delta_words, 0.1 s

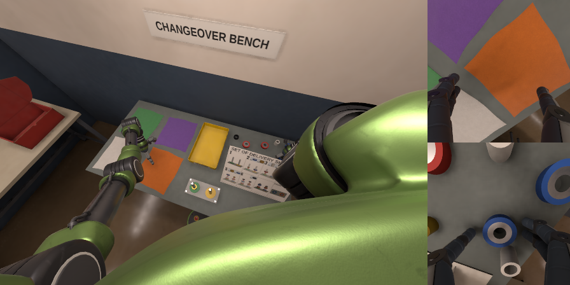R 497 964 388, 0 100 0, 97 0 25, 78, tips 0 -48 145, 12 47 146, -12 47 146. L -417 858 377, 0 100 0, 37 0 -93, 126, tips 0 75 145, 12 -74 147, -12 -74 147. Base. Head -22 62. Camera 981, 0 88 47, 100 0 0

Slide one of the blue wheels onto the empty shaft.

R right 0 close 9t500509500i500491500m500491500 L right 0 tipaway 0 B500500500
